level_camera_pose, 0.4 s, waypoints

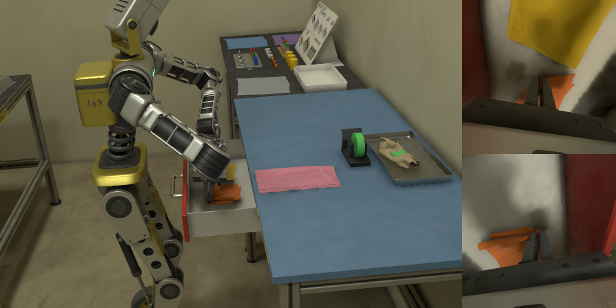R -133 922 1558, -14 98 11, -99 -14 -7, 7. L -107 923 1655, 10 99 -9, 99 -9 7, 6. Base. Camera 1713, -3 44 90, 100 6 0
R467731640486598511401486493007 L473731664510599491599491507006 B500500500

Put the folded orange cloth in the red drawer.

R467730640486598511401486493020 L473730664510599491599491507020
